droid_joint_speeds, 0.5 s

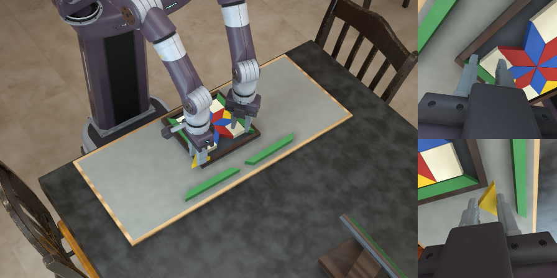R joints -9 57 22 60 -2 38 -76, 572 -115 75, 6 -1 -100, 100 -6 6, 30. L joints -15 55 24 61 1 38 -38, 544 61 67, 3 -1 -100, -79 -61 -1, 31. Torso joints 735. Base. Camera 1433 -733 1488, -50 38 -78, 58 82 3

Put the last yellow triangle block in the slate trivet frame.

[-0.39, -0.04, 0.04, 0.06, 0.00, -0.05, 0.28, 0.74, 0.33, 0.56, -0.39, -0.62, 0.01, 0.40, -1.31, 0.68, 0.000, 0.000, 0.000, 0.000]
